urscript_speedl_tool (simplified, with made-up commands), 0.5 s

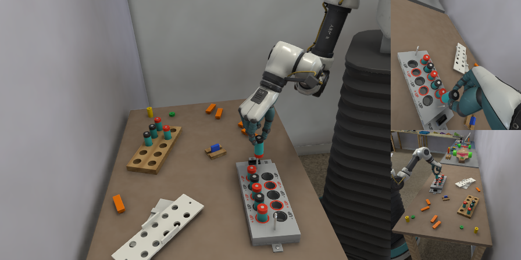R 123 508 704, 0 100 1, -81 1 -58, 11, tips 15 28 124, 15 63 125, 7 45 63, -10 43 56, -22 41 51. Base. Camera 667, -6 55 83, 99 10 0

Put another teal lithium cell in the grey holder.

speedl(in_tool([0.042, -0.014, 0.105, 0.00, 0.01, -0.29]), a=5)
rq_move(255)
set_thumb([0.000, 0.000, 0.000])
set_index([0.000, 0.000, 0.000])
set_middle([0.000, 0.000, 0.000])
set_ring([0.000, 0.000, 0.000])
set_little([0.000, 0.000, 0.000])
set_base([0.000, 0.000, 0.000])
